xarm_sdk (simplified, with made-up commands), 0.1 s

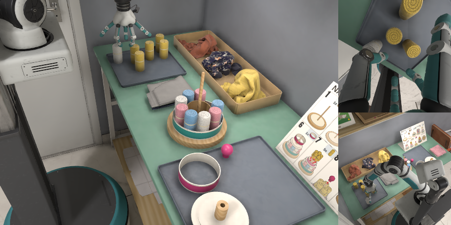R 454 293 934, 0 -1 -100, -33 -94 1, 59, tips 0 -38 146, 112 -36 130, 22 31 146, -22 31 147, -112 -36 129. Base. Camera 91 -933 1574, 34 69 -65, 91 -42 3
arm.set_servo_cartesian([453.9, 293.0, 934.0, 179.4, -0.1, -19.3])
arm.set_gripper_position(320)
arm.move_thumb(0.0, -37.7, 146.4)
arm.move_index(111.5, -36.1, 130.4)
arm.move_middle(21.9, 30.9, 146.3)
arm.move_ring(-22.0, 30.5, 146.8)
arm.move_little(-112.4, -36.5, 128.9)
base.move(0.0, 0.0, 0.0)

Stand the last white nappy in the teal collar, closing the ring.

arm.set_servo_cartesian([437.5, 340.1, 927.8, 179.6, 0.1, -19.3])
arm.move_thumb(0.0, -37.3, 146.7)
arm.move_index(114.1, -36.7, 127.7)
arm.move_middle(21.9, 31.1, 146.2)
arm.move_ring(-21.9, 30.5, 146.8)
arm.move_little(-112.0, -36.7, 129.4)
base.move(0.1, -0.1, 0.0)
